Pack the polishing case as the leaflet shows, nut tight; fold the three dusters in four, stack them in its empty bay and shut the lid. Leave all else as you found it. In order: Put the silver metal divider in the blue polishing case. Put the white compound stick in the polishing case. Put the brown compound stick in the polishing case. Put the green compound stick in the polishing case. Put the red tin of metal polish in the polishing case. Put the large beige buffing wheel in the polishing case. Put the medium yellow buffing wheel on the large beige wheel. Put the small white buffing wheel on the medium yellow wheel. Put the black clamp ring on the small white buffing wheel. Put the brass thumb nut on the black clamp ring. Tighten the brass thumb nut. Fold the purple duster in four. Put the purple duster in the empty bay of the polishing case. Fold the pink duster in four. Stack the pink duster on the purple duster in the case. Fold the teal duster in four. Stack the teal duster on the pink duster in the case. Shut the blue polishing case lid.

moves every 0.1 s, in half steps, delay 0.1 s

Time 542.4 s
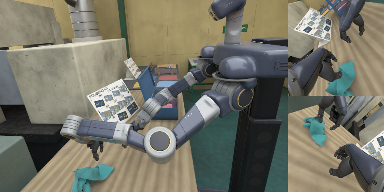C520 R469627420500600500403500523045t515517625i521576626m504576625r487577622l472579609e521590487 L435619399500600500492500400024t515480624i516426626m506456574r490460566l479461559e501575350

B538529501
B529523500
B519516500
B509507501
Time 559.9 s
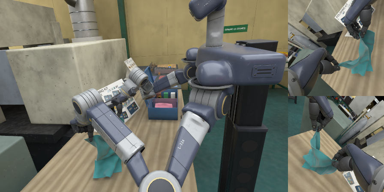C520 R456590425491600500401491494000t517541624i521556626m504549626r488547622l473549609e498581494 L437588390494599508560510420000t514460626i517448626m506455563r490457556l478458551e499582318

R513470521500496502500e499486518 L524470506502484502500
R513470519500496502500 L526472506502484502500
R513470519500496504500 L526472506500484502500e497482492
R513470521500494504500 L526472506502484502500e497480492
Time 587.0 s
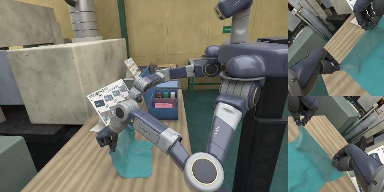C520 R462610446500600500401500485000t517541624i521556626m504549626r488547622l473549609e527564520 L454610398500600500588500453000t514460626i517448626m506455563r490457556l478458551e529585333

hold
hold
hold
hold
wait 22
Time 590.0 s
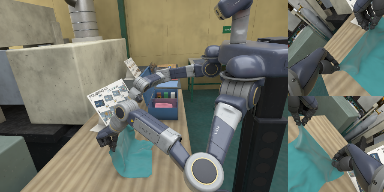C520 R462610446500600500401500485000t517541624i521556626m504549626r488547622l473549609e527564520 L454610398500600500588500453000t514460626i517448626m506455563r490457556l478458551e529585333

hold
R490508503e496494496 L490506503
R476516506e495500490 L476514506
R470518506 L469518508
R470516506500502500500 L469518508
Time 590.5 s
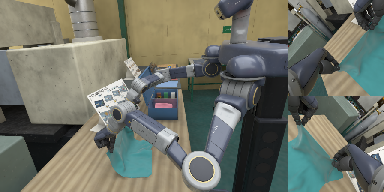C520 R458612447500600500401500485000t517541624i521556626m504549626r488547622l473549609e527564519 L450612399500600500588500453000t514460626i517448626m506455563r490457556l478458551e527585334

R472514506 L472516506
R476514506 L476512506
R476514504 L476512506
R476514506 L476512504498498500500
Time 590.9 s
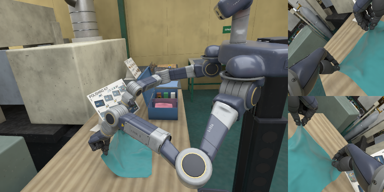C520 R452616448500600500401500486000t517541624i521556626m504549626r488547622l473549609e526565516 L444616400500600500588500453000t514460626i517448626m506455563r490457556l478458551e524585338

R476512506 L476512504
R476510506 L476510506
R478508505 L478510507
R480508505 L478508505502500502500
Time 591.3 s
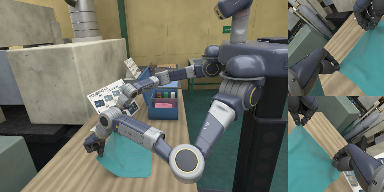C520 R446619449500600500401500486000t517541624i521556626m504549626r488547622l473549609e525567513 L438619401501600499589499454000t514460626i517448626m506455563r490457556l478458551e521584341

R478508505498500502500e495498488 L478508505
R478508507 L480508505500500502500
R480506505500500504500 L480506507500500504500
R482506505 L480506505
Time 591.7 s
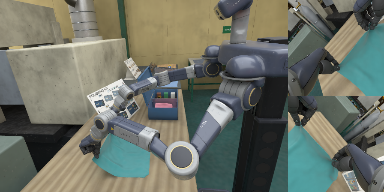C520 R440621450500600500401500486000t517541624i521556626m504549626r488547622l473549609e524567510 L432621402499600500588501453000t514460626i517448626m506455563r490457556l478458551e518584344

R480506507 L480506505e485490513
R480506505500500502500 L482506505e485488513
R482504503 L482504503502500502500
R484504505500500502500 L482504505
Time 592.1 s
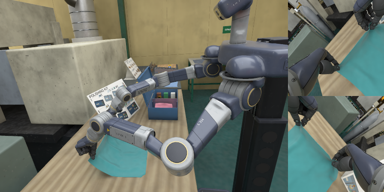C520 R435623451498600500401498486000t517541624i521556626m504549626r488547622l473549609e523567507 L427623403498600500589502454000t514460626i517448626m506455563r490457556l478458551e516582347

R484504505 L482504503
R486502505500500504500 L486502505500500502500
R492500503 L492500503
L500498502500500502500
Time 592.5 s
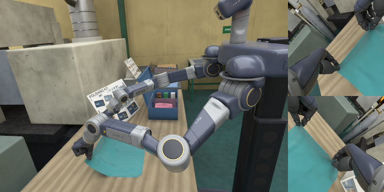C520 R431624452496600500401496486000t517541624i521556626m504549626r488547622l473549609e522568504 L423624404498600501589503454000t514460626i517448626m506455563r490457556l478458551e514581350

hold
hold
hold
hold
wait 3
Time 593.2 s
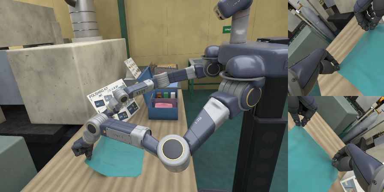C520 R431624452496600500401496486000t517541624i521556626m504549626r488547622l473549609e522568504 L423624404497600501588503454000t514460626i517448626m506455563r490457556l478458551e514582350

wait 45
R512490501 L512488499
R520480499 L522478497
R526474500 L526476496500498502500
R528476498500498500500 L528478498502498502500
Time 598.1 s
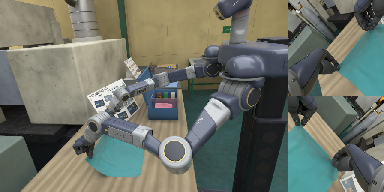C520 R434621451496600500401496486000t517541624i521556626m504549626r488547622l473549609e522567506 L426621403497600501589504454000t514460626i517448626m506455563r490457556l478458551e515582348

R528480498 L530480498
R526482498498498500500e505490518 L530482498
R528484500 L530484498500498500500
R530484500500498502500 L532484498
